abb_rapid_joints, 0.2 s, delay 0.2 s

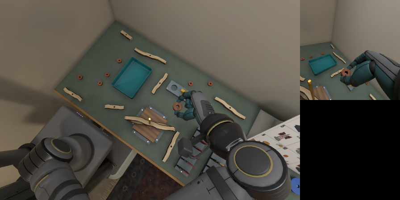R joints 96 61 98 71 -23 90 -29, 400 -230 357, -17 38 -91, 91 41 0, 11, tips 14 22 105, 12 55 106, 5 37 58. Torso joints 572. Base. Camera 297 -203 729, 19 13 -97, 57 -82 0
MoveAbsJ [95.6,61.0,97.8,70.5,-23.4,89.7,-29.3], vmax, fine, tool0;
g_MoveTo 11.4;
Set_thumb [13.8,22.1,104.8];
Set_index [12.4,55.3,105.6];
Set_middle [5.3,37.0,57.6];
Set_torso [571.6];
Set_base [0.0,0.0,0.0];

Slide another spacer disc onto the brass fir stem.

MoveAbsJ [95.1,61.0,97.9,69.1,-23.2,92.1,-30.4], vmax, fine, tool0;
g_MoveTo 0.0;
Set_thumb [12.8,27.1,103.8];
Set_index [12.9,50.7,104.6];
Set_middle [5.2,37.0,57.5];
Set_base [0.0,-0.1,0.0];
